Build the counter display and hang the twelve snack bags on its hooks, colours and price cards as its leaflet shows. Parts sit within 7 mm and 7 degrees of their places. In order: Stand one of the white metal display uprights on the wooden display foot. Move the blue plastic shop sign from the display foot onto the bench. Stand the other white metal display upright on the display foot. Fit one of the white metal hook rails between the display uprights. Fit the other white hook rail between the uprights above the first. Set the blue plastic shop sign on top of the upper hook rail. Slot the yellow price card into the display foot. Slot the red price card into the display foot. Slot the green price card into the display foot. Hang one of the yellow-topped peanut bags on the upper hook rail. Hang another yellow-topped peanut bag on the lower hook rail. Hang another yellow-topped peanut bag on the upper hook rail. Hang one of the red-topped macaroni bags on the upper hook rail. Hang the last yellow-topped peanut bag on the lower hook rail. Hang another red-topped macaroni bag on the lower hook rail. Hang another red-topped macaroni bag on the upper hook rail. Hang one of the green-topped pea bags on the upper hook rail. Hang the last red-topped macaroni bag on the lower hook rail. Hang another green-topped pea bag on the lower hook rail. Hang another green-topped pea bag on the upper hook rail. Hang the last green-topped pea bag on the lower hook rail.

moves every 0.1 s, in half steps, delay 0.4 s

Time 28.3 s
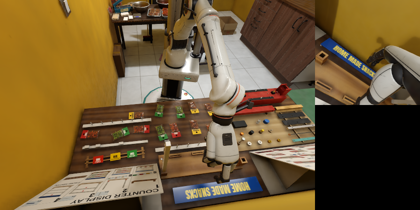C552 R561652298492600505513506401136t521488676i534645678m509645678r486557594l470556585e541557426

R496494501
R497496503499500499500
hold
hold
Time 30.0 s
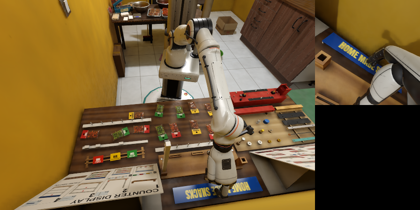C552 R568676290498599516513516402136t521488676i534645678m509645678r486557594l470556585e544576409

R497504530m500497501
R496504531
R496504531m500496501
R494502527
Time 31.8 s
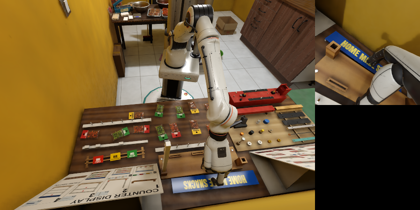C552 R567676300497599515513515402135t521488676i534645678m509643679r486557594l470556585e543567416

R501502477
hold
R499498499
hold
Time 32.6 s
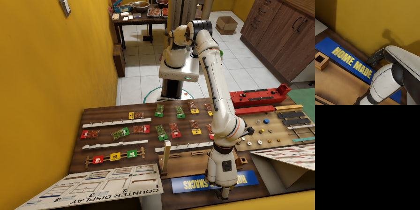C552 R568676289497599517513517402136t521488676i534645678m509645678r486557594l470556585e544578408

hold
hold
R499496501
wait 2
R499506501
R500516503
R500518503
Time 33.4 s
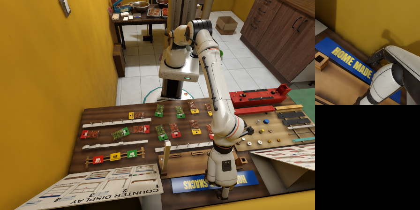C552 R568676288497599516513516402136t521488676i534645678m509645678r486557594l470556585e544577408

R500516506
R498508510
R498504513
R498500515
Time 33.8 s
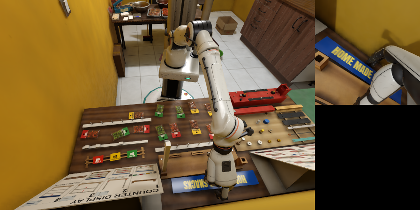C552 R568677288497599516513516402136t521488676i534645678m509645678r486557594l470556585e544578408

R496500517
R497500514
R497498508
R498490504503500500500m500498501
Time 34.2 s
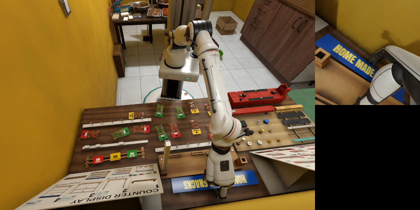C552 R568680290497599516513516402136t521488676i534645678m509645677r486557594l470556585e544577408

R499482501506500500500
R499474501508500500500i500497501m500497501
R499470501513500502500
R497468500515500502500i500496501m500496501
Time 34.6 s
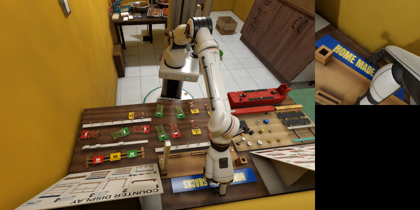C552 R567680292497599515513516402137t521488676i534647677m509647677r486557594l470556585e544575410

R500470500518500502500
R497470503517500501500m500496500
R498474507517500501500m500496500
R498476510514500501500i500497501
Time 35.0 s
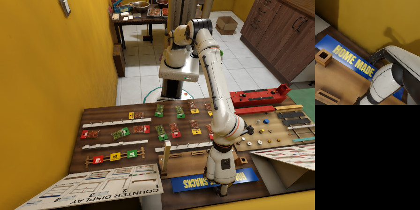C552 R567676292497598520513520403137t521488676i534647677m509647678r486557594l470556585e544577408

R499482511511500501500
R497488511i500500501m500499500
R497492511i500502500m500502500
R497496511499500501500
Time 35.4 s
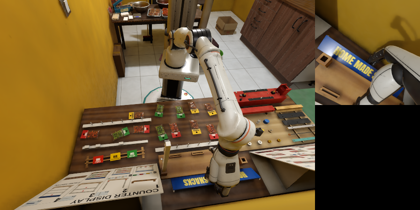C552 R567669292495594533512533406136t521488676i534645678m509645678r486557594l470556585e544586403

R498500510497500500500
hold
hold
hold
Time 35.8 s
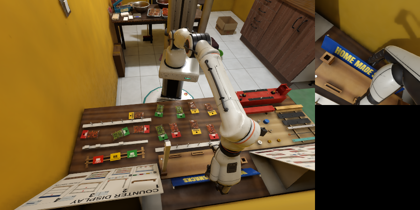C552 R567666294495593537512538408135t521488676i534644679m509643678r486557594l470556585e544588403

hold
R499500501497498500500t500506501i500497500m500496500
R499502501494498500500
R499502499494500500500t500505500i500497500m500496500
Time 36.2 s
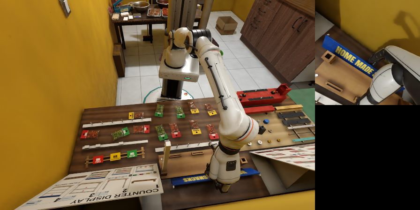C552 R567667295495593536512537408136t521488676i534645678m509645678r486557594l470556585e544585404

R499502499494500500500t500503500i500497500m500496500
R499504499494500500500t500503500i500496500m500496500
R500502500493500498500t500504500m500496500
R499500499493500498500i500497500m500495500
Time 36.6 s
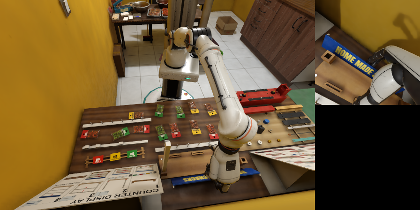C552 R567667295495594534513534407127t521494677i534642678m509641678r486557594l470556585e544584405

R499500499494500500500t500503500i500497500
R499502499494500500500t500503500i500497500m500495500
R500502497494500500500t500503500i500497500m500495500
R499502499494500500500t500503500i500497500m500495500
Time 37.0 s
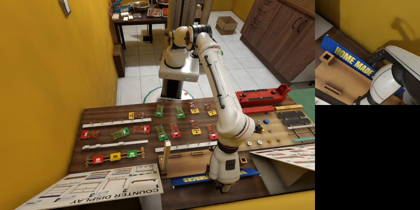C552 R567668294495595530513530406118t521498677i534637678m509636678r486557594l470556585e544581406

R499502499494500500500t500503500i500497500m500495500
R499502499494500500500t500503500i500497500m500495500
R499502499494500497500i500497500m500495500
R499502499493500498500t500503500i500497500m500495500
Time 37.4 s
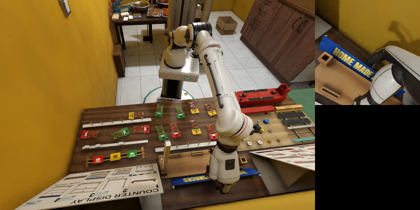C552 R567669292496596526513527405109t522502677i533633679m509630678r486557594l470556585e544579407

R499500499494500500500i500497500m500495500
R500500500494500500500t500503500i500497500m500495500
R499502499493500498500t500503500i500497500m500495500
R499502499493500498500i500497500m500495500
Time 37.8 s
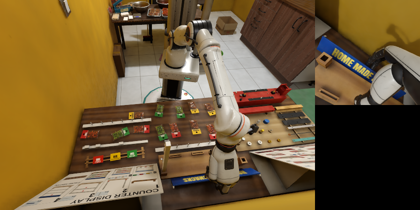C552 R567671292497597523514523404100t522505677i533629678m509624678r486557594l470556585e544578408

R499500499494502500500t500503500i500497500m500495500
R499500499494500500500t500503500i500497500m500495500
R499500499493500498500t500503500i500497500m500494500
R497502500493500498500t500503500i500497500m500494500
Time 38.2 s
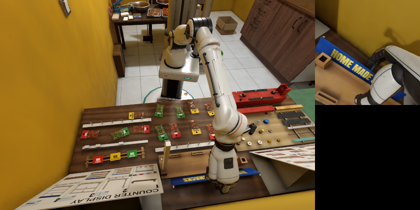C552 R568671290497598518514518403092t522509677i533625678m509618678r486557594l470556585e544576409

R499500499494500500500t500503500i500497500m500494500
R499500499494500500500t500504500i500496500m500494500
R499500499494500500500i500496500m500494500
R500500500493500498500t500504500i500496500m500494500
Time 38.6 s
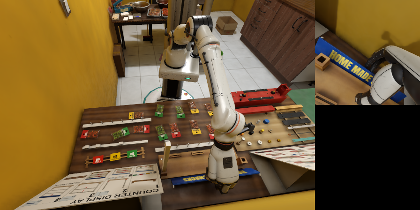C552 R568672289498599514514514402083t522512677i533622678m509611678r486557594l470556585e544574410

R500500500493500498500t500504500i500496500m500494500
R499500499493500498500t500504500i500495500m500494500
R499502501493500498500t500505500i500495500m500494500
R499502501493500498500t500505500i500495500m500494500
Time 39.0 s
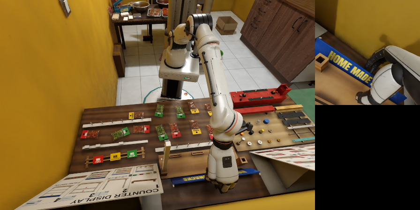C552 R568673288498599510514510401073t522516677i533617678m509603678r486557594l470556585e543573411

R499500501494500500500t500505500i500495500m500494500
R499498499493500501500t500506500i500494500m500494500
R500500500492500500500t500506500i500494500m500494500
R500500500493500498500t500506500i500494500m500494500
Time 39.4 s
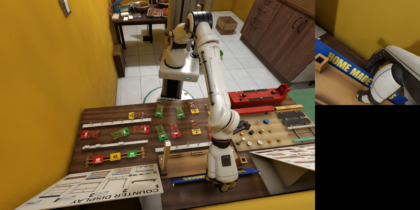C552 R568674288499600505514505401061t522521677i533611678m509596678r486557594l470556585e543571412

R499500501493500498500t500506500i500494500m500494500
Rt499506500i500494500m500494500
R498498504497500500500t499506499i500494499m500494499
R497498506t500507499i500494499m500494499
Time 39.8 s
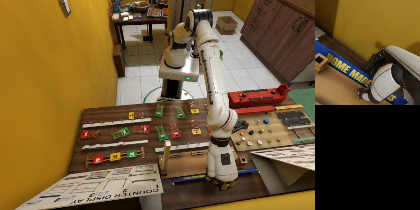C552 R568674287499600499514499401046t522528677i533604678m509588679r486557594l470556585e543570414

R497498506t500506500i500494500m500494500
R497498506m500495500
R500498506503500500500t500504500i500496500m500496500
R500498506t500506500i500495500
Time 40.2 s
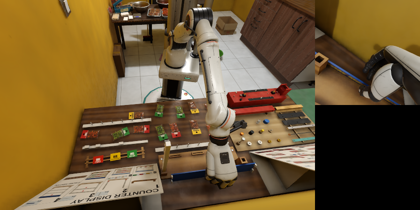C552 R568674287500600496514497401031t521536677i533596678m509580678r486557594l470556585e543568414

R498498504503500500500t500506500i500495500
R497498506503500500500t500506500i500495500
R497498506503500500500t500506500i500495500
Rt500506500i500495500
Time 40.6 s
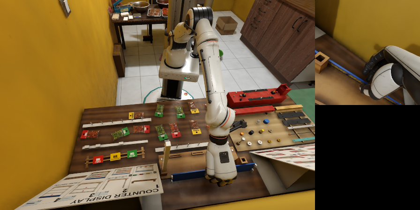C552 R568674288500600497514497401019t521541677i533590678m509574678r486557594l470556585e543568415

Rt500500499i500495500
Ri500494500
Rt500499500i500494500
Ri500494499
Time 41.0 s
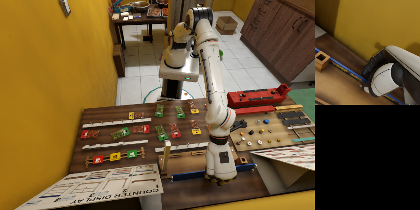C552 R568675288500600499514499401010t522548677i533584678m509574678r486557594l470556585e543568415

Rt500506499i500499499m500497499r500500499l500500499
Rt501512496i499498498m500495497r500500496l500500496
Rt501516495i499496498m500493496
Rt501513496r500500496l501501496
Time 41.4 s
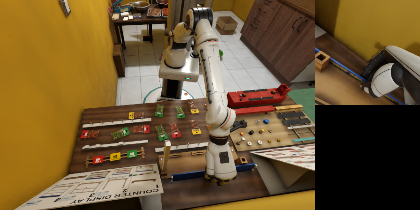C552 R568675289500600500514500401007t521547677i533576678m509574678r486557594l470556585e543568414

R500494500m499491496r500500496l501501496
R499490499r500500496
R500484497r500501496l500501497
R499476496r500501496l500501497
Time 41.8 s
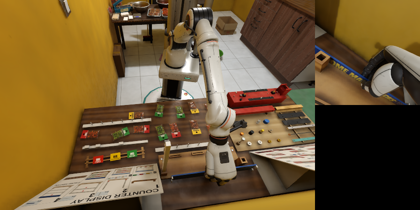C552 R568675288500600499514500401001t522552676i533574677m509574678r486557590l470556581e543568414

R499468496
R499462499r499501496l500501497
R499452501
R498446504
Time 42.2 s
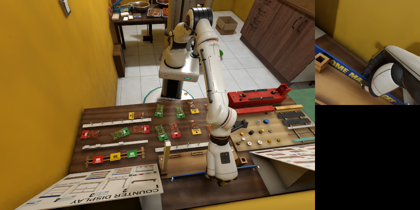C552 R568673288500600500514500401001t522552676i533574677m509573678r486558585l470558577e543568414

R498442504i499495498r500502498l500501498
R497440506
R498444515
R496450528
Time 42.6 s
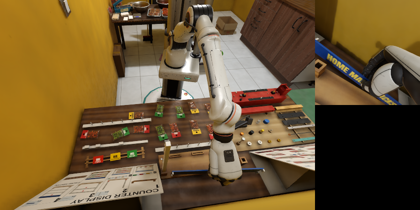C552 R568665287500600499514499401001t522552676i533575677m509572678r486559581l469559574e543566416

R496456547503500500500
R498460564
R505466582504498499500
R505472595507496496500
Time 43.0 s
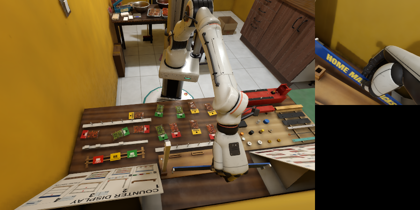C552 R568652289500600499514499401001t522551676i533574677m509572678r486560579l469560572e542562420

R494480600512496495500
R478488598516498496500
R452496584518500499500
R427502569520500501500
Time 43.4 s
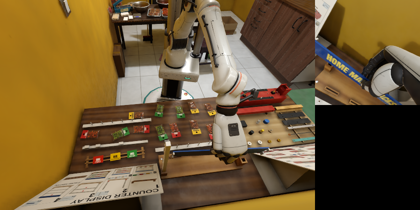C552 R568644304500600500515500401001t522551676i533574677m509572678r486560579l469560572e541552432

R408508551520500501500
R400508539518502502500
R398508533517502504500
R397508529515502505500
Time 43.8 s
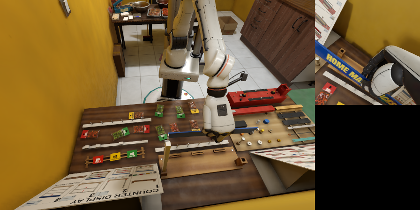C552 R561642324502600510516509402001t522551676i533574677m509572678r486560579l469560572e538543446

R395508528513502505500
R395508528513502505500
R397508529513504505500
R398506531510504505500
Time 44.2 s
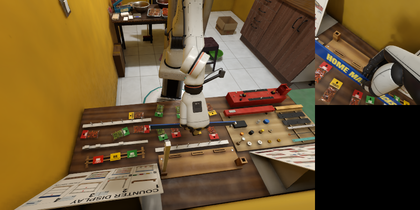C552 R539644332500598521514521403001t522551676i533574677m509572678r486560579l469560572e532542448

R398504533510502505500
R399504538511502503500
R400506539511502503500
R402506541510502505500
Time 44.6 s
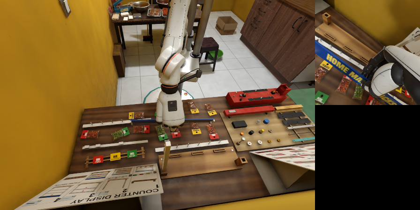C552 R516646338498596529511529405001t522552676i533574677m509572678r486560579l469560572e527543447

R404504544508502503500
R407504549510500502500
R405504554510500502500
R410504555508500503500
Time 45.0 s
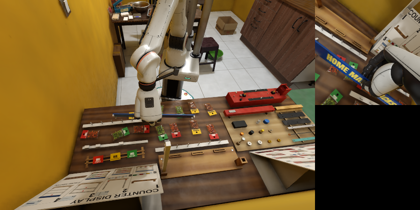C552 R497647345497594535509535407001t522552676i533574677m509572678r486560579l469560572e521544447

R412504558508500503500
R415506561510500502500
R419506563510498502500
R423508567508496500500
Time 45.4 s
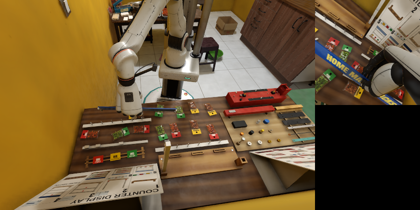C552 R473649357497591541508541409001t522552676i533574677m509572678r486560579l469560572e514545447

R426516570507494502500
R429528567507494502500
R445544547
R463556528503496500500
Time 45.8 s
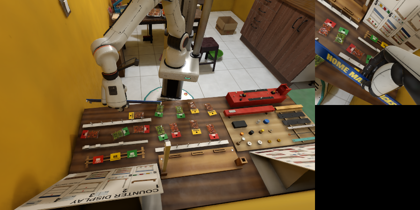C552 R454650370495588546508547412001t522552676i533574677m509572678r486560579l469560572e508546448

R481554512
R491544502
R497532500
R499524501
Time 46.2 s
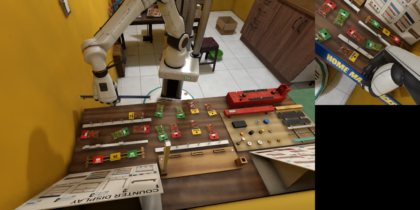C552 R440658382494587549511550414001t522551676i534574677m509572678r486560579l469560572e501548449

R499512501
R501502501499500501500
hold
hold
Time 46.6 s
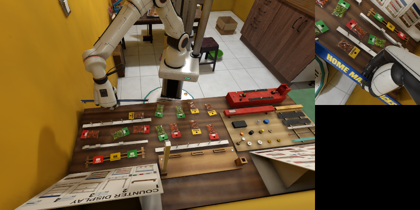C552 R438668383494586550512551415001t522552676i534574677m509572678r486560579l469560572e497551446

R501498501
hold
hold
R504500502
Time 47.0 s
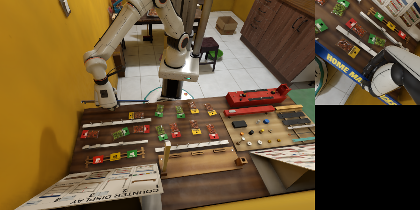C552 R437669383493587550512550414001t522552676i533574677m509572678r486560579l469560572e497552446

hold
R501498501
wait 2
R503508494507496499500
R503518489514492498500
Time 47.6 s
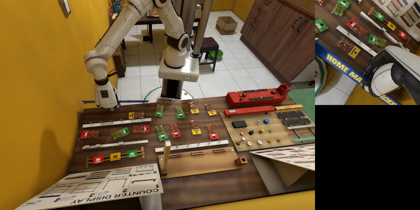C552 R438669383493587550512550414001t522552676i533574677m509572678r486560579l469560572e497552446

R503524486517492495500t500511497i498494498r499501500
R505522487516492496500
R505518493
R501514499503498500500
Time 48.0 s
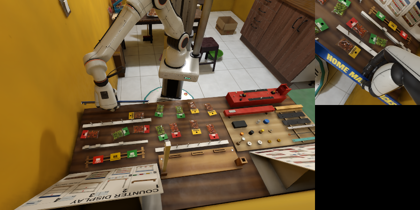C552 R438670382493585553514553416001t522552676i534574677m509572678r486560579l469560572e496553445

R501510501
R501508501
hold
hold
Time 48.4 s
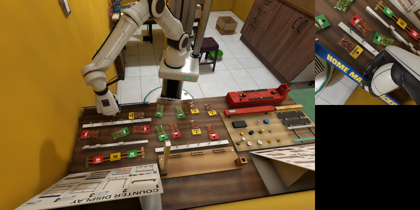C552 R438675380492580560519560422001t522551676i533574677m509572678r485561579l469560572e493559438

R501494504500508506500t500508497i499496498m499495497
R501490504499514511500t500503499i500499499m500498499
R501492501497508508500t500499500i500501500m500501500
R501496499494502503500t500499500i500501500
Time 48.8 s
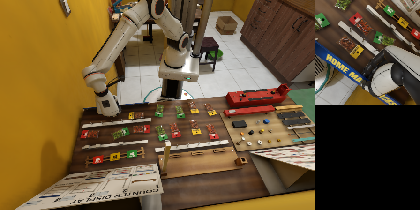C552 R438677380492580560519560422001t522551676i533574677m509572678r485561579l469560572e492560437

R501498499489500499500t500498500i500502500m500501499
R501500499486500499500t500498500i500503500m500502499
R501502501486500499500t500494500i500508501m500507500r500499502l500499502
R501504501485500498500t500489501i500514501m500517501
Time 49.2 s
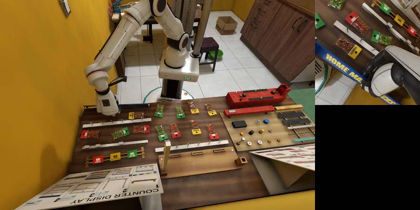C552 R438676380492580560511560421003t522550676i533575677m509574678r485561579l469560572e494558438

R501506501483500496500t500485501i500515501m500517500r500497508l501497507
R501506501482500498500t500483500i501516500m500518499r500498506l502496506
R503506503482500498500t500482500i500517500m500518500l501498507
R501504504482500498500t500482500i500522499m500519500r500500503l501499505
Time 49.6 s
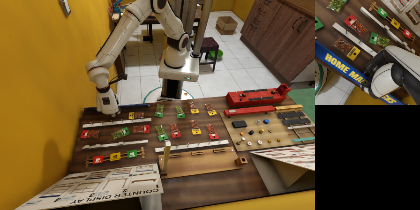C552 R438676379492585551511552415014t522545676i533581678m509580678r485560581l468559573e495556441

R500506506483500499500i500522499m500514501r500500503l500501504
R500504506485502498500t500495500i500515499m500507500r500500503l501500503
R501506504486502497500t500501500i501505500r500500503
R501508504487500498500r500500503
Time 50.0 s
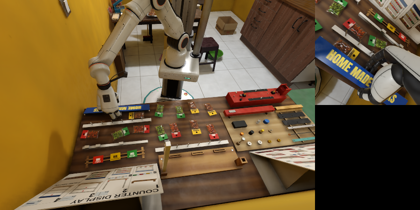C552 R438679379494592540513540409059t521524677i533604678m509605678r486558587l469555581e495553445

R501506504489500499500i501501501
R503504506492500500500i500501501r500499502
R501502504492500500500i500501501
R503502503492500500500
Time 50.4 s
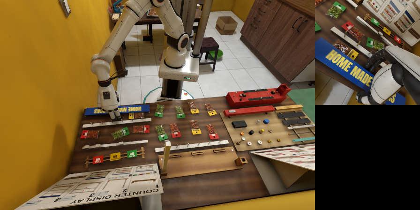C552 R438680379496595530513530406079t521516677i533618677m509615678r486558591l470555584e495552449

R503502503494500500500i500500501
R501500501496500498500
R501496501496500498500
R501490501496500498500i500499499
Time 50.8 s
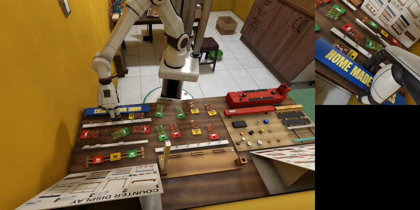C552 R438680379496598521513522403077t521517677i534617678m509615678r486557594l470555585e495550451

R503482503496500501500
R503478503496500501500i500499499
hold
R499494501
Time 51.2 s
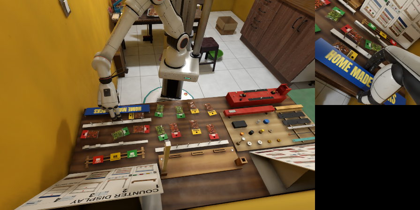C552 R438680379497598518513518403077t521517677i534617679m509615678r486557594l470555585e494550452

hold
R501498501
R503496500t500503500i500497500m500497500
R501482501t500508500i500491500m500492500
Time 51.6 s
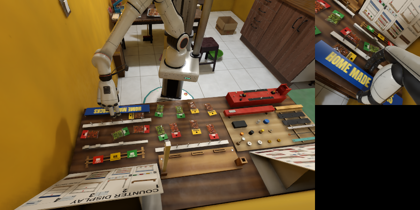C552 R438677379497599515513515402077t521517677i534615678m509615678r486557594l470555585e496549454

R500464503t500512500i500488500m500488500
R503446503t500511500i500488500m500488500
R503440500503502503500t500510500i500489500m500488500
R495458491512510516500t500510500i500489500m500488500
